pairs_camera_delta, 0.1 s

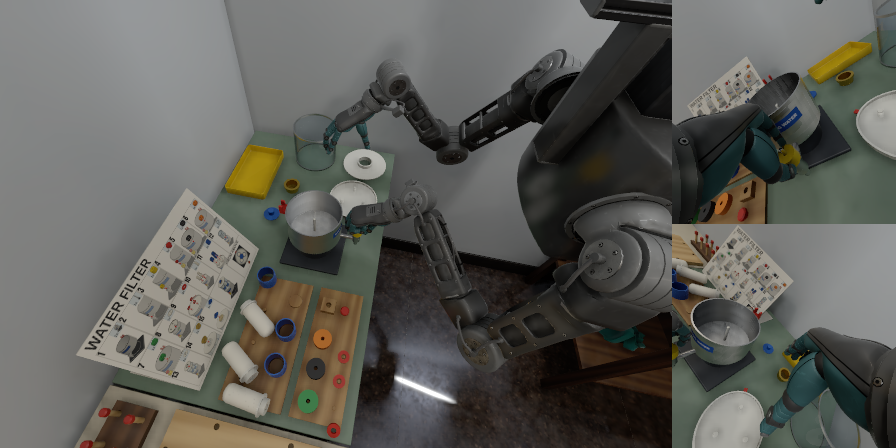R 35 -225 891, -3 57 82, -99 12 -12, 96, tips 15 -12 123, 21 106 124, 4 106 125, -13 107 122. L 65 17 886, -17 55 82, 98 17 9, 17, tips 15 -26 124, 15 -73 125, 6 -43 74, -10 -40 66. Base. Camera 1638, 3 -57 -82

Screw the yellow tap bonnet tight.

R: position x=+0 y=+0 z=+0 thumb thumb_x=+0 thumb_y=+0 thumb_z=+0 ring ring_x=+0 ring_y=+0 ring_z=+0 | L: position x=+0 y=+1 z=+1 rotation rx=-0.6 ry=+3.5 rz=+4.7 grip=-7 thumb thumb_x=+0 thumb_y=-5 thumb_z=-1 index index_x=+1 index_y=+9 index_z=-1 middle middle_x=+0 middle_y=+0 middle_z=-2 ring ring_x=+0 ring_y=+0 ring_z=-2 | base forward=+0 left=+0 turn_left=+0.0
